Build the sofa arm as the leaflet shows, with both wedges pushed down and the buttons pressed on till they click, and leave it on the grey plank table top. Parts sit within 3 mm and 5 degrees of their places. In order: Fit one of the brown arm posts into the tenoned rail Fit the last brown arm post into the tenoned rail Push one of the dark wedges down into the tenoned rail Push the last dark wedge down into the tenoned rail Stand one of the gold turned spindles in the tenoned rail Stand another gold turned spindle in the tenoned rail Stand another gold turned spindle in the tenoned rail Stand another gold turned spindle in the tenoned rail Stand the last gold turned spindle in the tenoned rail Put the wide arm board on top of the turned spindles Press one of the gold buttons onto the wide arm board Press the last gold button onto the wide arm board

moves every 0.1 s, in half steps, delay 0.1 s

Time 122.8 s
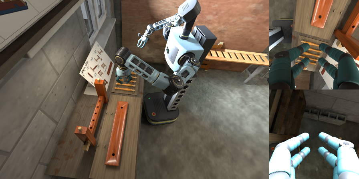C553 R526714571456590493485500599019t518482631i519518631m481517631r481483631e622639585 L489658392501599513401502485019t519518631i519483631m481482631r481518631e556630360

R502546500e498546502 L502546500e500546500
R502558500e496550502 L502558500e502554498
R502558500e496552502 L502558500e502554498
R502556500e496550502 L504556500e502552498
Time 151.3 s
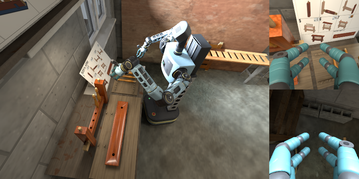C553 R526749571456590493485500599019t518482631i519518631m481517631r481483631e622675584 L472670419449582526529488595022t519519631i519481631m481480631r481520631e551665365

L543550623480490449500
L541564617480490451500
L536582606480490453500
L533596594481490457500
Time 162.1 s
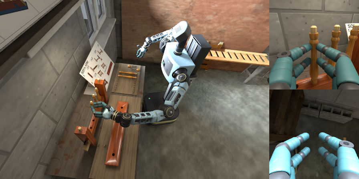C553 R526749571456589493485500599019t518482631i519518631m481517631r481483631e622675584 L443681353408500539539502592007t519511630i519488630m481487631r481513630e564698357

Lt500491496i500517491m500519491r500484493
Lt500497499i500506498m500507498r500494498
Lt500501500i500499500m500499500r500501500
Lt500503500i500497500m500497500r500503500
Lt500505500i500495500m500495500r500505500
Lt500507500i500494500m500495499r500506500
Li500496500r500504500
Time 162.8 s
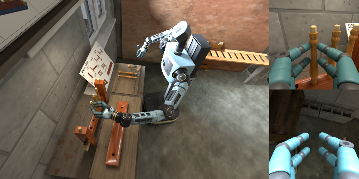C553 R526749571456589493485500599019t518482631i519518631m481517631r481483631e622675584 L443681353408501539539502592017t519516630i519483631m481482631r481518630e564698357

Lm500498500
L504496500
L512484497
L524468494
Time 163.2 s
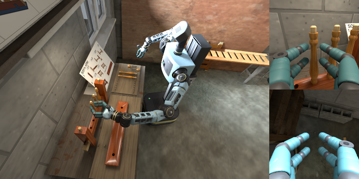C553 R526749571456589493485500599019t518482631i519518631m481517631r481483631e622675584 L443681353408501539539502592022t519519630i519481631m481480631r481520630e564698357

L536442497500500494500t500500501r500500501
L545422509497500486500e537448463
L549418542494500470500
L552428576491500457500
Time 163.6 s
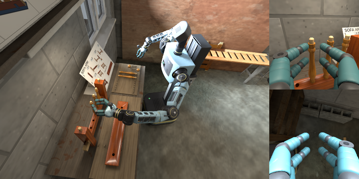C553 R526749571456590493485500599019t518482631i519518631m481517631r481483631e622674584 L449670354408507539539500592022t519519631i519481631m481480631r481520631e570691351

L554450608488500449500
L553470624488498447500
L550486633488496447500
L548496635488494449500
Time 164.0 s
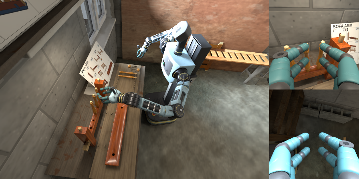C553 R526749571456590493485500599019t518482631i519518631m481517631r481483631e622674584 L457665373414535537538495592022t519519631i519481631m481480631r481520631e573680348

L546502635488494453500
L546506637488496453500
L544508639486496453500
L543512641486496451500
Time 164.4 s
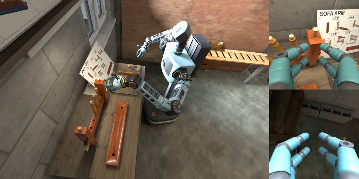C553 R526749571456590493485500599019t518482631i519518631m481517631r481483631e622674584 L465666395425559532533492594022t519519631i519481631m481480631r481520631e565675352

L543514641486494451500
L542516639486494451500
L542520639486494451500
L540524639484494453500
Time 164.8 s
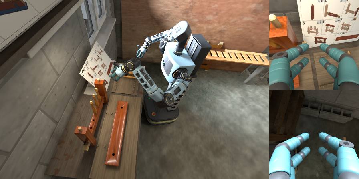C553 R526749571456590493485500599019t518482631i519518631m481517631r481483631e622674584 L471669418443579524528490596022t519519631i519481631m481480631r481520631e552667363

L540532637485492455500
L540540633485492457500
L540552629485492459500
L537564624487494459500
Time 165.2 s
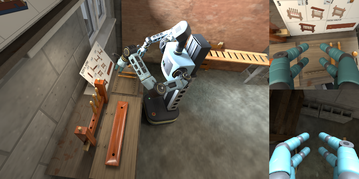C553 R526749571456590493485500599019t518482631i519518631m481517631r481483631e622674584 L477675437461591516522492597022t519519631i519481631m481480631r481520631e544663376

L535580614487494461500
L532592604487494461500
L527606588487494465500
L521614573488494469500
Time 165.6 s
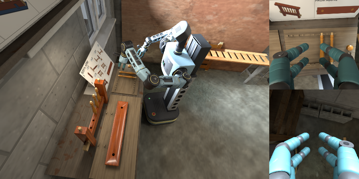C553 R526749571456590493485500599019t518482631i519518631m481517631r481483631e622674584 L482688455482598508517495598022t519519631i519481631m481480631r481520631e536662393

L518616553490494475500
L513608537493496481500
L510596523495498488500
L507582514497498492500
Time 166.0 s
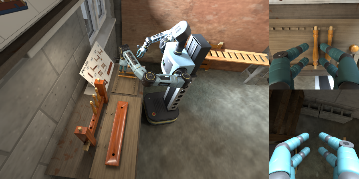C553 R526749571456590493485500599019t518482631i519518631m481517631r481483631e622674584 L485706464497600501513499599022t519519631i519481631m481480631r481520631e533668404

L505564508498498496500
L504548504
L504530502500500498500
hold
